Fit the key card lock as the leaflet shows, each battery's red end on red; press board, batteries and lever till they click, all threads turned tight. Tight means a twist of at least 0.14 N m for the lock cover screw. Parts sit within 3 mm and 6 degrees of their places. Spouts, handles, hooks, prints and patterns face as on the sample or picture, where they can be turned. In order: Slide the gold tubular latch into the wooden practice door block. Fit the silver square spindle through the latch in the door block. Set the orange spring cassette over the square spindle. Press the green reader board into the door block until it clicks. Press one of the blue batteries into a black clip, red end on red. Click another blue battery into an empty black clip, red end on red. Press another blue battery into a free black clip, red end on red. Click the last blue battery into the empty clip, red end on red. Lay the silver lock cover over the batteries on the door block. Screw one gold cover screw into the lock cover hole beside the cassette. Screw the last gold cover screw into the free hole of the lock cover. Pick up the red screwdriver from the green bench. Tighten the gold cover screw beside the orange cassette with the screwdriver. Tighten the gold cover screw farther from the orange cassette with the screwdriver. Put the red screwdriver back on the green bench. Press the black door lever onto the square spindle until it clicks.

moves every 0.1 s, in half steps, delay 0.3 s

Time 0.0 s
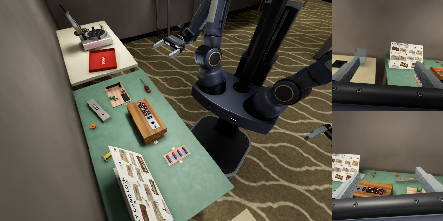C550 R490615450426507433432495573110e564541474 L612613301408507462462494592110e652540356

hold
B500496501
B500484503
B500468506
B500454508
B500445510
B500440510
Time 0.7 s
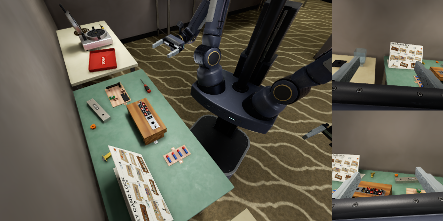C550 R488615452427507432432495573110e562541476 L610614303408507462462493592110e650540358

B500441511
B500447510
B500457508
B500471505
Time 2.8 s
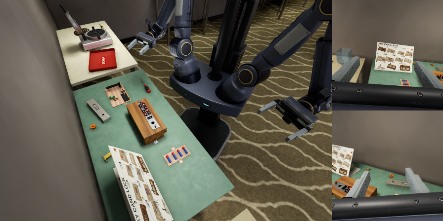C550 R453617457443515419418490556070e520539497 L586613328410507458457494590110e623540386

R482524401533440508500
R484524407534440510500
R485524411532442510500
R484526415531442515500
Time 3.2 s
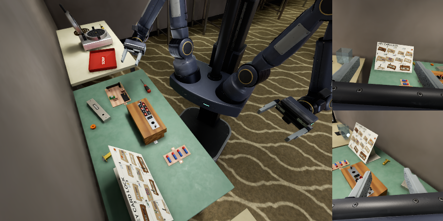C550 R448623432481536408403481512064e505539492 L585613328410507458457494590110e623540386

R483526420531442517500
R482526424530442519500
R482528424528440521500
R480530425527442524500
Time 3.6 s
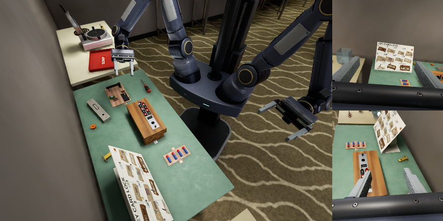C550 R445627415512554417407477472064e488540477 L585613328410507458457494590110e623540386

R478528425525444524500
R476530426522442527500
R474532426520442530500
R472534425517442533500e489548397
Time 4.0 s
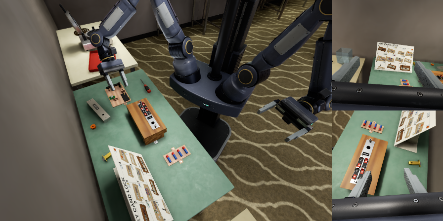C550 R440634397536575444436476427064e477545457 L585613328410507458457494590110e623540386

R469536423515444535500
R468540419512444536500
R468544417510444537500
R465550414506446538500
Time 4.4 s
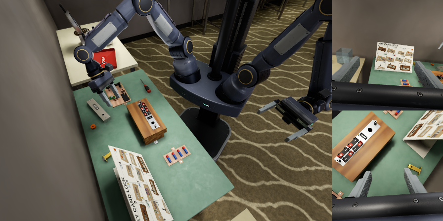C550 R435641381536589473477480405064e472554436 L585613328410507458457494590110e623540386

R464556412502448539500
R465562416497450536500
R466568420497452534500
R468574428494458531500
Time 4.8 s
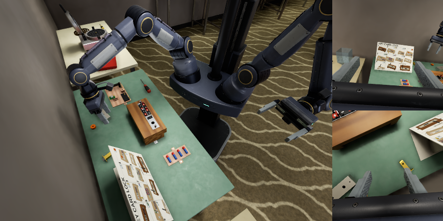C550 R428650364519598492521488403064e472566418 L585613328410507458457494590110e623540386

R472584435491462529500
R478590454490468523500
R484588471491474519500
R491572488493486512500
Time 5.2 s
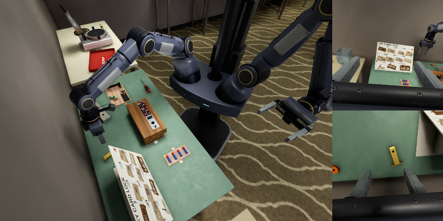C550 R421664346498600493554496416064e473581406 L585613328410507458457494590110e623540386

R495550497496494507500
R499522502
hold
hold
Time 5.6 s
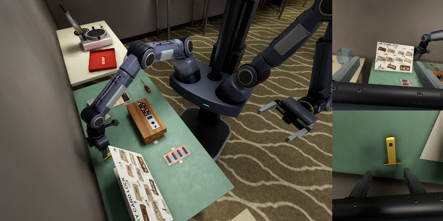C550 R418682339486598486570500428064e472591401 L585613328410507458457494590110e623540386

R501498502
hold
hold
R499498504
